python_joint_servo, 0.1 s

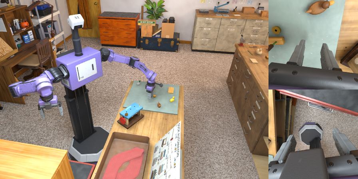R joints 144 85 60 99 -22 -147 109, 418 -481 333, 0 0 -100, -57 -82 0, 94. L joints 59 50 122 85 -71 -117 -96, 561 318 95, 0 -1 -100, 29 -96 0, 40. Torso joints 801. Base. Camera 1397 -844 1130, -55 62 -56, 75 66 -1
right.servo_j([2.510, 1.479, 1.044, 1.730, -0.381, -2.568, 1.903])
right.gripper.move(0.094)
left.servo_j([1.024, 0.874, 2.136, 1.482, -1.233, -2.040, -1.673])
left.gripper.move(0.040)
torso.move(0.801)
base.move(0.000, 0.000, 0.000)

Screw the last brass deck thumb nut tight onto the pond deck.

right.servo_j([2.511, 1.479, 1.045, 1.730, -0.379, -2.571, 1.904])
left.servo_j([0.980, 1.015, 2.133, 1.487, -1.245, -1.935, -1.847])
